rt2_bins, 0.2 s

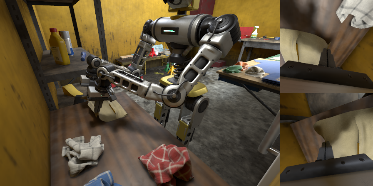R 494 -212 902, 28 -8 -96, -96 2 -29, 2. L 493 -59 900, 28 -22 -93, 96 1 29, 2. Base. Camera 590 516 1269, -46 -76 -46, -85 52 -2

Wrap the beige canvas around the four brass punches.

0 115 128 139 128 112 129 247 114 128 139 132 113 129 247 128 128 128
